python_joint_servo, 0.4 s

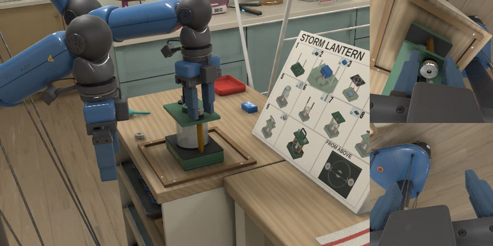R joints 27 -13 128 0 -114 -27, 312 -334 160, 1 0 -100, 0 -100 0, 94. L joints -38 31 68 0 -99 -20, 506 -115 146, 0 0 -100, -85 -53 0, 35. Torso joints 841. Base. Camera 404 -1067 539, 6 91 -40, 99 -10 -8
right.servo_j([0.472, -0.228, 2.233, 0.001, -1.993, -0.475])
right.gripper.move(0.094)
left.servo_j([-0.658, 0.546, 1.189, 0.003, -1.735, -0.350])
left.gripper.move(0.035)
torso.move(0.841)
base.move(0.000, 0.000, 0.000)

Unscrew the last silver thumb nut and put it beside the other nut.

left.servo_j([-0.672, 0.527, 1.222, 0.000, -1.750, -1.292])
